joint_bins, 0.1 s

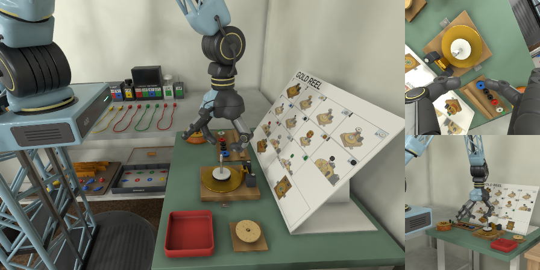R joints 39 29 31 126 -30 31 -121, 559 -115 90, 1 0 -100, -71 70 -1, 46, tips 0 -35 158, 30 123 158, 0 34 160, -30 124 157. Torso joints 485. Camera 444 -643 420, 9 88 -47, 99 -12 -4

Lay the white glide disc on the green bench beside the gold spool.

131 125 126 129 133 128 133 78 128 128 128 128 128 128 128 128 128 128 128 128 128
